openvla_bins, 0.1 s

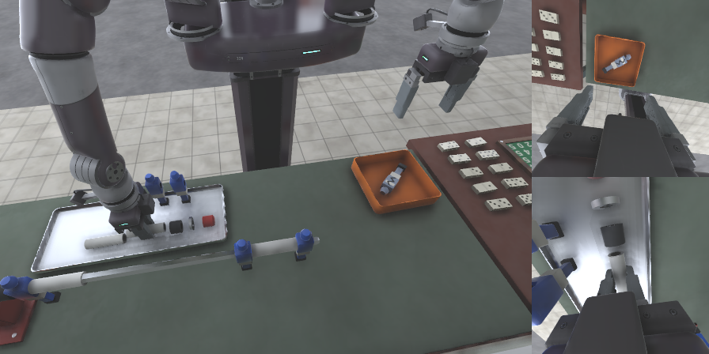R -286 124 625, 1 63 77, 18 76 -62, 22. L 326 -145 540, 2 63 78, -99 14 -9, 94. Base. Camera 1390, -2 -63 -78

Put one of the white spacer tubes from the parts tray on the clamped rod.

132 128 113 128 128 128 45 128 128 128 128 128 128 255 128 128 128
